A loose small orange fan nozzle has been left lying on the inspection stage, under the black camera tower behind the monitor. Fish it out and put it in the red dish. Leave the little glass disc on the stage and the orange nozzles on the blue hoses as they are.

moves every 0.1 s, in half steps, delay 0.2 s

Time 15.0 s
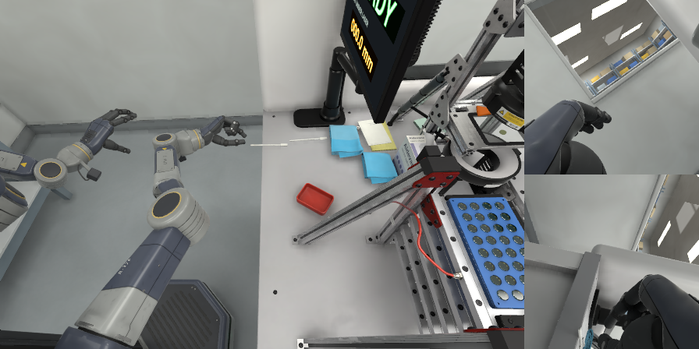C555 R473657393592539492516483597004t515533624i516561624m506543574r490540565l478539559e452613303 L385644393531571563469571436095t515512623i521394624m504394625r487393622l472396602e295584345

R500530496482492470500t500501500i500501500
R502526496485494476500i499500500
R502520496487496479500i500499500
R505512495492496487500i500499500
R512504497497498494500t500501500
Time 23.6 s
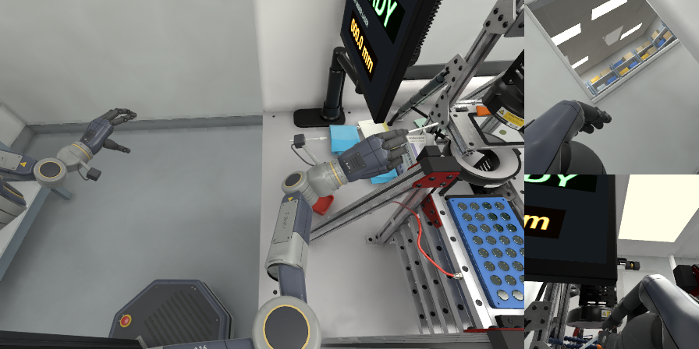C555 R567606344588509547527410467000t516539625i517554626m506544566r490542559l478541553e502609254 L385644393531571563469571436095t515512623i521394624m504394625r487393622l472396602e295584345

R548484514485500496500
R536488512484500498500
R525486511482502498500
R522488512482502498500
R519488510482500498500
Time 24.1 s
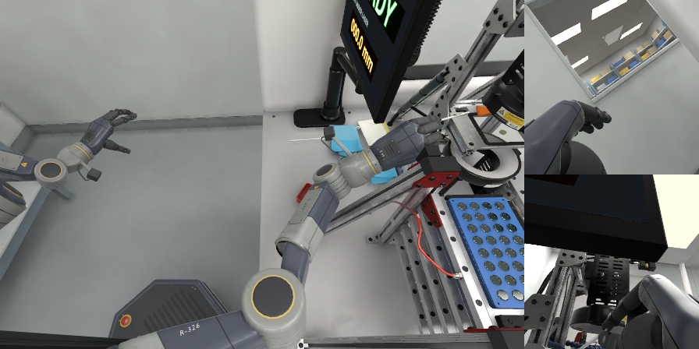C555 R583603349588511546524406476000t516539625i517554626m506544566r490542559l478541553e498608263 L385645393531571563469571436095t515512623i521394624m504394625r487393622l472396602e295585345

R515490508482500500500
R511492507484500500500
R505496505486500498500
R502496504488500497500
R500496502488498499500
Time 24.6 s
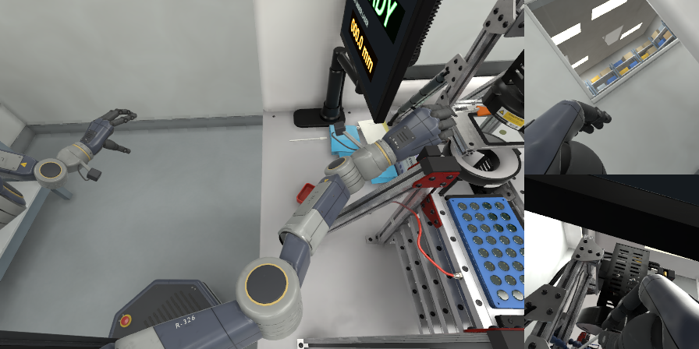C555 R588601352589517543523403492000t516539625i517554626m506544566r490542559l478541553e497606266 L385645393531571563469571436095t515512623i521394624m504394625r487393622l472396602e295584345

R500496502488498499500
R500498502488500499500
R498498502488500497500
R498498502488500497500
R500498502488500499500
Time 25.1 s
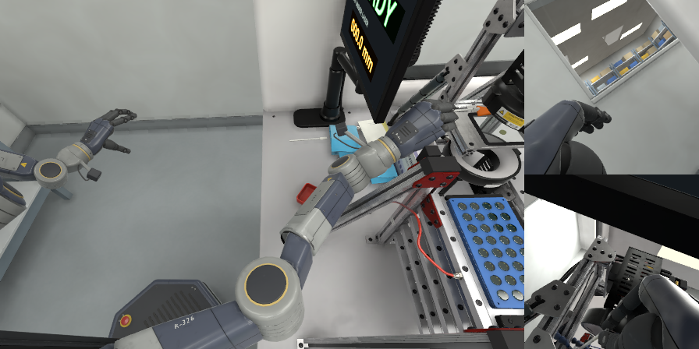C555 R589600354589522541521402506000t516539625i517554626m506544566r490542559l478541553e497604266 L385644393531571563469571436095t515512623i521394624m504394625r487393622l472396602e295584345

R500498502488498499500
R500496502488498497500
R500496502488500497500
R498498504488500499500
R498498502490500499500
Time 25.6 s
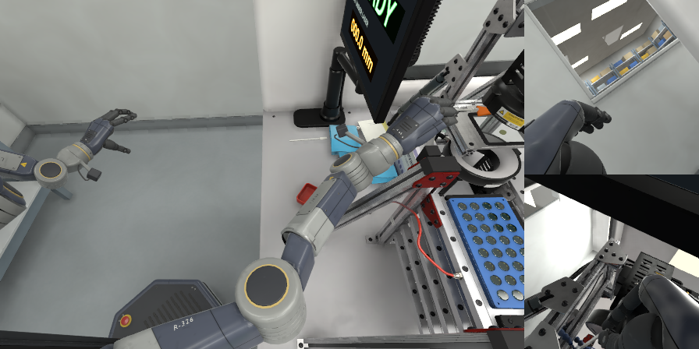C555 R589600355589525539520403516000t516539625i517554626m506544566r490542559l478541553e497602265 L385645393531571563469571436095t515512623i521394624m504394625r487393622l472396602e295584345

R498498500
hold
hold
R502504502
R506510503
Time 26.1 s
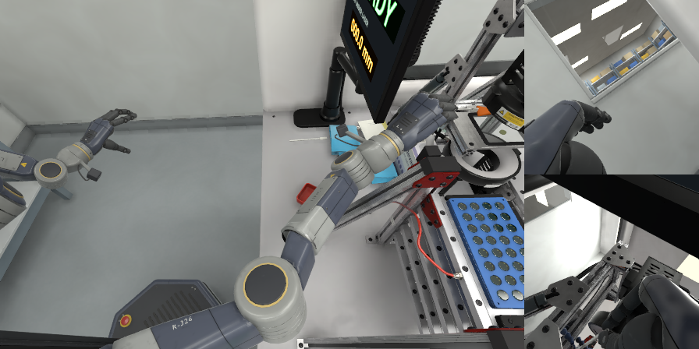C555 R589600356589527537519405523000t516539625i517554626m506544566r490542559l478541553e497601265 L385645393531571563469571436095t515512623i521394624m504394625r487393622l472396602e295584345

R504508498500502500500
R503500488500504500500
R502498482500506500500
R500498482500506500500
R499498488500504500500
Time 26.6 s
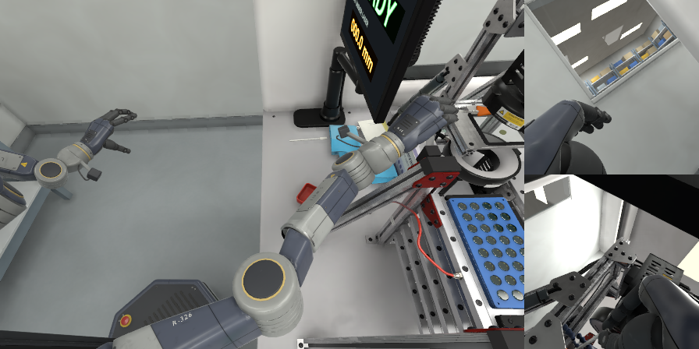C555 R591602356590527535520405523000t516539625i517554626m506544566r490542559l478541553e496603267 L385645393531571563469571436095t515512623i521394624m504394625r487393622l472396602e295584345

hold
hold
hold
hold
R498496496
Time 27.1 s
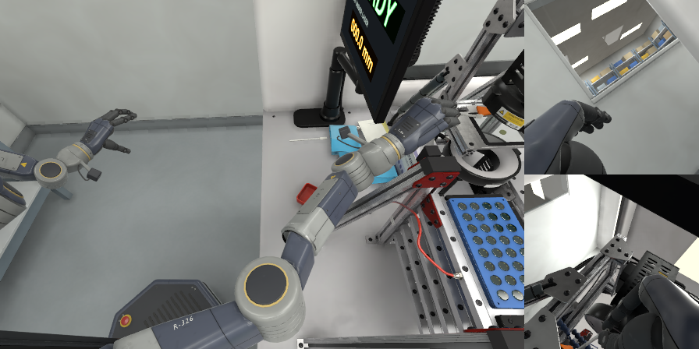C555 R591602354591527533520405523000t516539625i517554626m506544566r490542559l478541553e497603266 L385645393531571563469571436095t515512623i521394624m504394625r487393622l472396602e295584345

hold
hold
hold
R495498493504500502500
R490496487509500505500
R490496485511500505500
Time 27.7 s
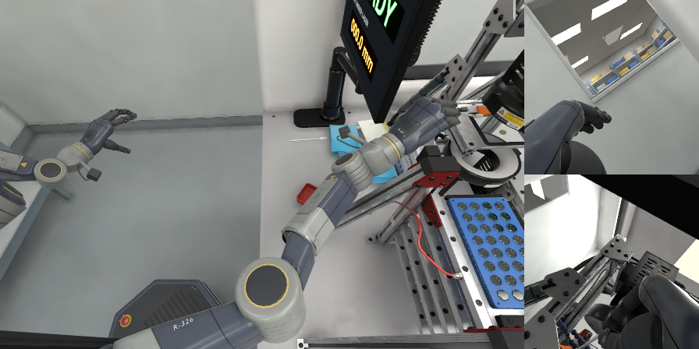C555 R591602354591527533520405522000t516539625i517554626m506544566r490542559l478541553e497603265 L385645393531571563469571436095t515512623i521394624m504394625r487393622l472396602e295584345

R492498485508502503500
R493504491506502503500
R496508497
R498510498
R498510498500502500500
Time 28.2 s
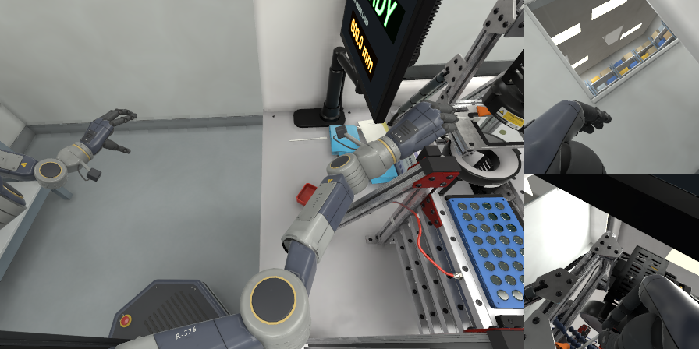C555 R589602351590528534524404515000t516539625i517554626m506544566r490542559l478541553e499602261 L385644393531571563469571436095t515512623i521394624m504394625r487393622l472396602e295584345

R498510498
R498508498
R498504498
R498502498
hold
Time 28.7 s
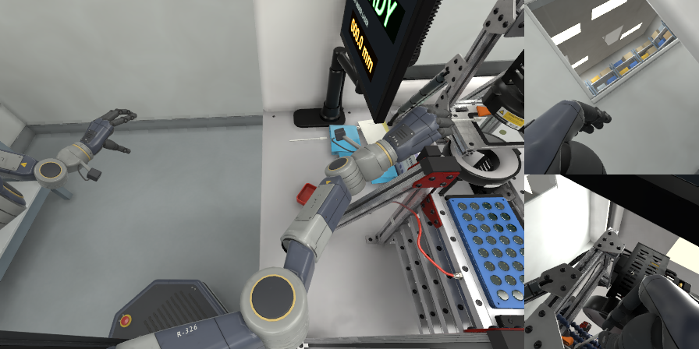C555 R588605352590528533524404514000t516539625i517554626m506544566r490542559l478541553e499604262 L385645393531571563469571436095t515512623i521394624m504394625r487393622l472396602e295584345

hold
R500490498
R500480498
R498476496500498500500
R498480496
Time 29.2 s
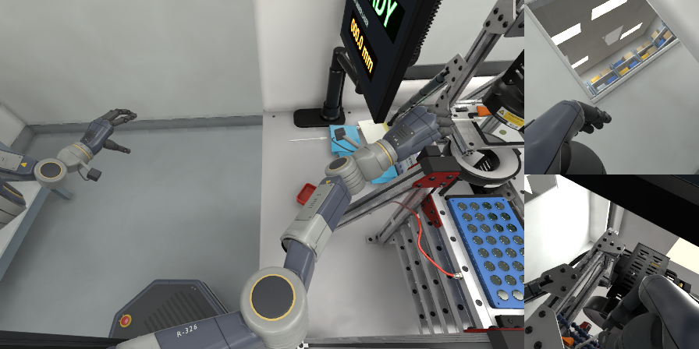C555 R589604352590528533524404514000t516539625i517554626m506544566r490542559l478541553e499604262 L385645393531571563469571436095t515512623i521394624m504394625r487393622l472396602e295584345

R500488496
hold
hold
R497504494498498504500
R495510493497498506500
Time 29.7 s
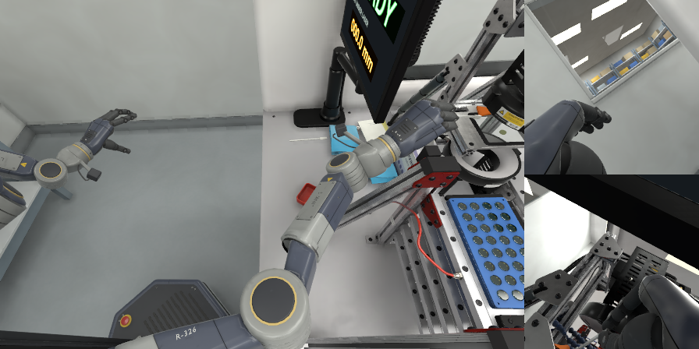C555 R588601352590528534524404515000t516539625i517554626m506544566r490542559l478541553e499602261 L385645393531571563469571436095t515512623i521394624m504394625r487393622l472396602e295584345

R495512495
R496514498500500502500
R498514498
R498510498500502500500
R496510497
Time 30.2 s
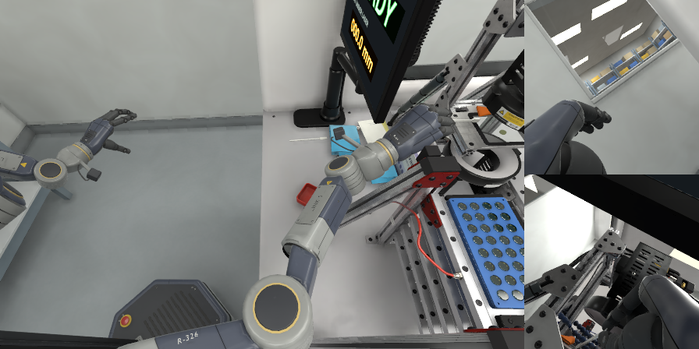C555 R588604351589532534527405516000t516539625i517554626m506544566r490542559l478541553e500603259 L385644393531571563469571436095t515512623i521394624m504394625r487393622l472396602e295584345

R496510497
R498506496
hold
hold
hold
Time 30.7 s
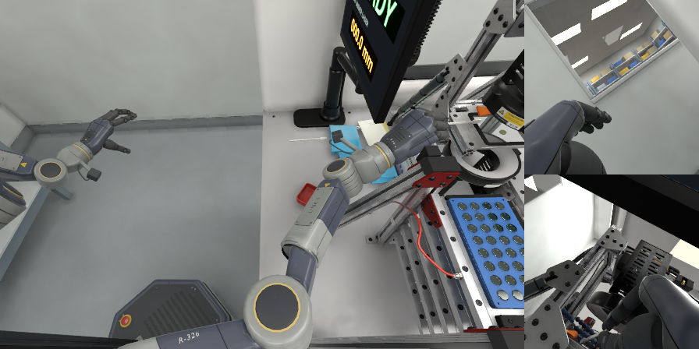C555 R587607351589531533527405516000t516539625i517554626m506544566r490542559l478541553e500604260 L385645393531571563469571436095t515512623i521394624m504394625r487393622l472396602e295584345

R500490498500500502500
R502480498498498502500e502486502
R502476498e498478500
R502476496500498500500e500484498
R502476498500498502500
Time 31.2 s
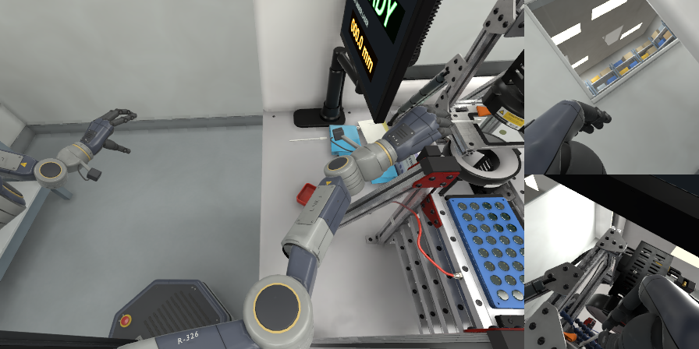C555 R588604351588533534528406517000t516539625i517554626m506544566r490542559l478541553e500603259 L385644393531571563469571436095t515512623i521394624m504394625r487393622l472396602e295584345

R503476496500498502500
R502486498
hold
hold
hold
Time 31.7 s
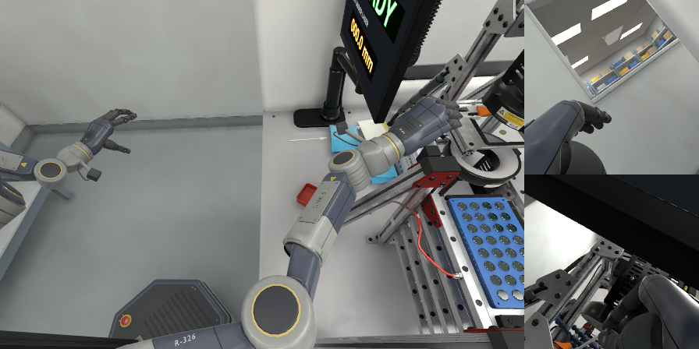C555 R588600351587533535529406518000t516539625i517554626m506544566r490542559l478541553e500599258 L385645393531571563469571436095t515512623i521394624m504394625r487393622l472396602e295584345

R501498508496494497500
R504496520489490493500
R505498526487490491500
R505500526487490491500
R509502523489492491500
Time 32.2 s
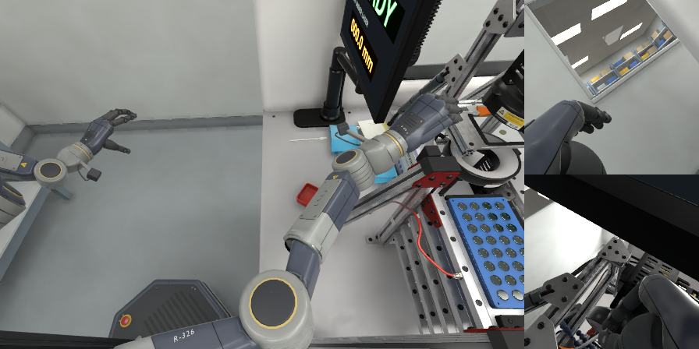C555 R589599354587532537525406524000t516539625i517554626m506544566r490542559l478541553e499599260 L385644393531571563469571436095t515512623i521394624m504394625r487393622l472396602e295584345

R509502521489494491500
R506504519489496493500
R504506514491498495500
R501510506
R502510498
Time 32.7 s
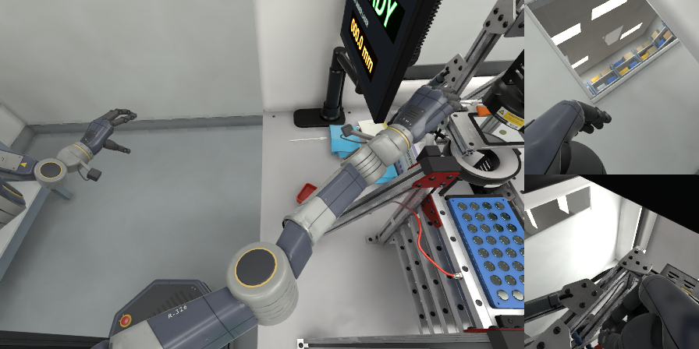C555 R592601362587531539516408537000t516539625i517554626m506544566r490542559l478541553e493602273 L385645393531571563469571436095t515512623i521394624m504394625r487393622l472396602e295584345

R502512496498498504500
R500508496497498506500
R502506496495498507500
R502506496495498509500
hold
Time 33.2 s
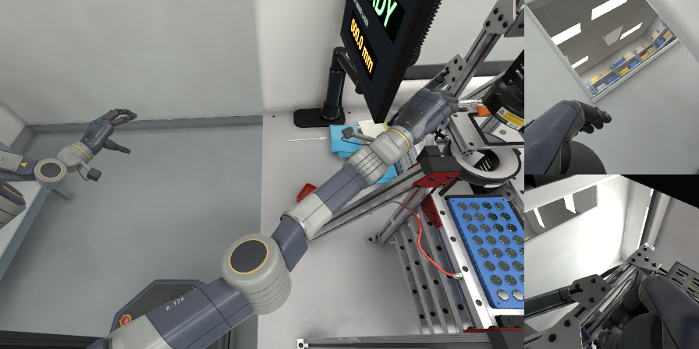C555 R593604362585534539518410539000t516539625i517554626m506544566r490542559l478541553e492604275 L385645393531571563469571436095t515512623i521394624m504394625r487393622l472396602e295584345

hold
R497490494
R497482494500498500500
R495480495502496498500
R496484497
